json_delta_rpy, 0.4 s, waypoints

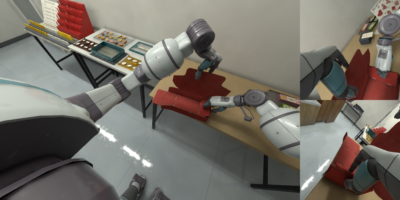R 665 -100 68, 11 11 -99, -8 99 10, 10, tips 22 39 152, 23 85 154, 9 54 82. L 694 31 294, 1 1 -100, -84 54 0, 40, tips 21 -17 153, 21 -99 155, 9 -54 93. Base. Camera 131 38 720, 49 30 -82, 52 -85 0

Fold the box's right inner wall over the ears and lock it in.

{"right": {"position": {"x": 0.5, "y": -2.8, "z": -15.0}, "rotation": {"roll": -6.6, "pitch": -3.6, "yaw": 0.1}, "thumb": {"thumb_x": 1.0, "thumb_y": 0.0, "thumb_z": 0.0}, "index": {"index_x": -0.1, "index_y": 0.1, "index_z": 0.7}, "middle": {"middle_x": 0.0, "middle_y": -0.1, "middle_z": 0.0}}, "left": {"position": {"x": 1.5, "y": 0.8, "z": -1.2}, "rotation": {"roll": 0.0, "pitch": 0.1, "yaw": 0.0}, "grip": 0.34, "thumb": {"thumb_x": 0.7, "thumb_y": 0.2, "thumb_z": -0.2}, "index": {"index_x": 0.6, "index_y": 0.4, "index_z": -0.1}, "middle": {"middle_x": 0.0, "middle_y": 0.0, "middle_z": 0.2}}, "base": {"forward": -0.3, "left": 0.2, "turn_left": 0.0}}
